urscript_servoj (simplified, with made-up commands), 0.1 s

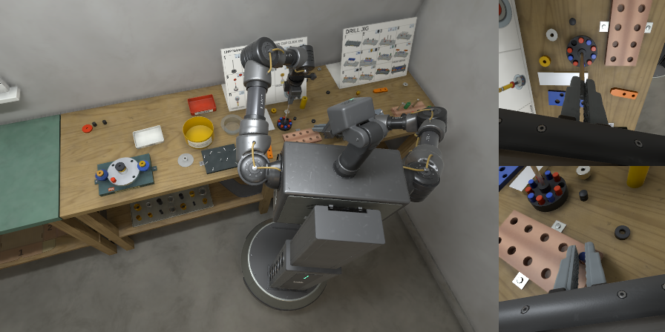R joints 77 33 -118 103 -5 -18 -99, 547 -54 40, 38 67 -64, 87 -50 0, 11. L joints 115 5 -128 85 -57 28 -93, 579 104 196, 0 0 -100, -99 -14 0, 7. Torso joints 746. Base. Camera -361 281 1244, 48 -1 -88, 7 -100 4
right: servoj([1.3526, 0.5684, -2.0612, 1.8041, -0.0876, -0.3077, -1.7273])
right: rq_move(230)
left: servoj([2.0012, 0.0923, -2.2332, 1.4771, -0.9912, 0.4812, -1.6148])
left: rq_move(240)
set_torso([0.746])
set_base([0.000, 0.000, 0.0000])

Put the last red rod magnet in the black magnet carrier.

right: servoj([1.3588, 0.5711, -2.0601, 1.8118, -0.0934, -0.3100, -1.7222])
right: rq_move(236)
left: servoj([2.0031, 0.0930, -2.2323, 1.4788, -0.9920, 0.4818, -1.6141])
left: rq_move(255)
set_base([0.000, 0.000, 0.0002])
